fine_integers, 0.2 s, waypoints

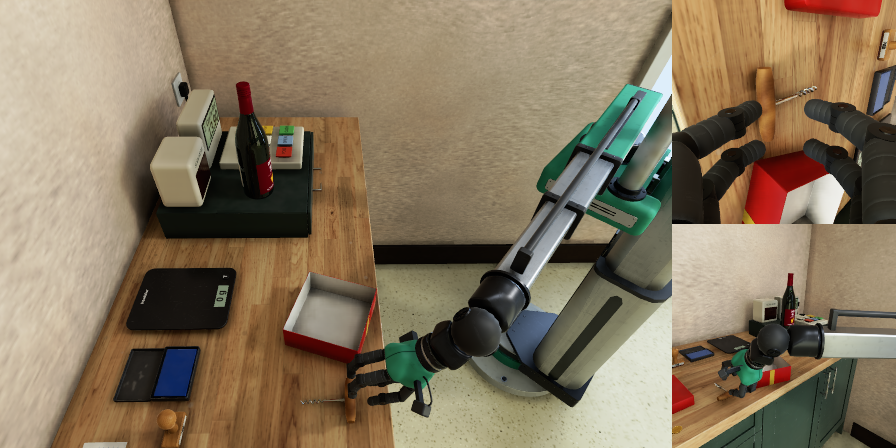R 116 993 66, 46 47 -75, 53 53 66, 32, tips 18 -24 146, 18 24 146, -18 24 146, -18 -24 146. Camera -72 1272 811, 49 -52 -70, -72 -69 1
11644,99285,6556,10324,25111,9459,3184,1837,-2409,14604,1842,2374,14575,-1842,2391,14587,-1842,-2407,14582

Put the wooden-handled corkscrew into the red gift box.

12277,100167,4657,10660,25999,7861,3255,1837,-2509,14704,1842,2474,14675,-1842,2491,14687,-1842,-2507,14682
